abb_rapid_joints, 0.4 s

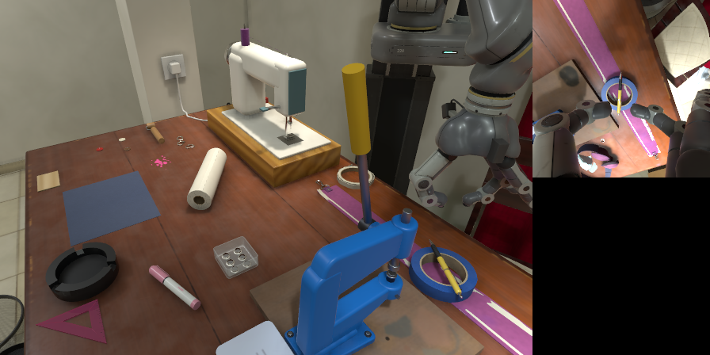R joints 10 47 21 89 -35 55 -100, 668 53 910, 0 0 -100, -26 97 0, 28, tips 0 -27 158, 30 122 159, 0 24 160, -30 124 157. Torso joints 808. Camera 1219 -133 1293, -80 -23 -55, -25 97 -3
MoveAbsJ [9.6,47.5,20.8,89.4,-35.5,54.8,-99.9], vmax, fine, tool0;
g_MoveTo 28.1;
Set_thumb [0.0,-27.1,157.7];
Set_index [30.3,122.3,159.2];
Set_middle [0.0,24.3,159.7];
Set_ring [-30.3,124.4,157.3];
Set_torso [807.5];

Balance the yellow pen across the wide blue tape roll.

MoveAbsJ [9.6,47.3,20.9,89.1,-35.5,55.4,-100.2], vmax, fine, tool0;
g_MoveTo 28.4;
Set_thumb [0.0,-26.9,157.7];
Set_index [30.3,125.7,155.9];
Set_middle [0.0,24.4,159.6];
Set_ring [-30.3,124.4,157.4];
